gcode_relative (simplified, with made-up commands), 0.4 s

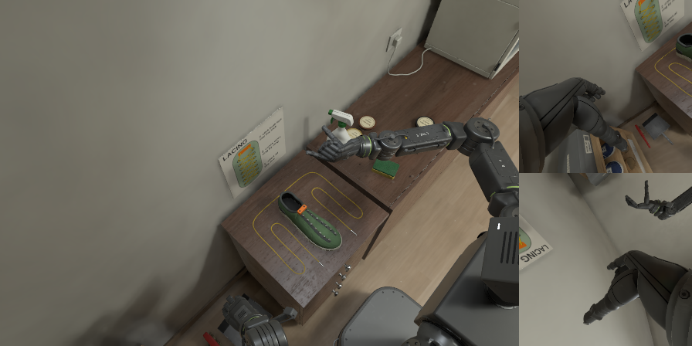R 600 -67 475, 94 21 25, -22 98 -1, 60, tips 13 -11 103, 13 87 104, 5 36 62, -8 34 56, -18 32 50. L 431 396 377, 0 0 -100, -100 0 0, 81, tips 13 10 103, 18 -89 104, 3 -90 105, -11 -90 102, -24 -88 86. Base. Camera 256 398 1295, 41 -29 -86, -71 -70 -10

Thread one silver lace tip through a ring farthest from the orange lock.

T1 G91 G1 X-30.0 Y-99.9 Z-128.2 A44.8 B53.7 C-3.8 S60.1
T2 G91 G1 X-0.1 Y-0.4 Z0.1
